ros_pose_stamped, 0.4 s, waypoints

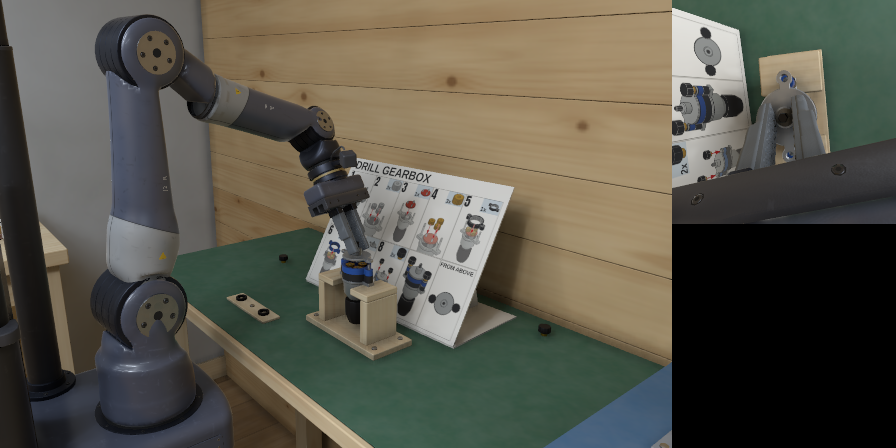R 427 -69 169, 9 -49 -87, -98 -17 0, 16. Base. Camera -193 -830 492, 58 77 -28, 80 -60 -1
pose: {position: {x: 0.4269, y: -0.0695, z: 0.1687}, orientation: {x: 0.740, y: -0.621, z: 0.198, w: 0.166}}
gripper: {position: 0.0163}
base: {forward: 0.0000, left: 0.0000, turn_left: 0.000}

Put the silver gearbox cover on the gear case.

pose: {position: {x: 0.4271, y: -0.0694, z: 0.1604}, orientation: {x: 0.740, y: -0.621, z: 0.198, w: 0.166}}
gripper: {position: 0.0000}
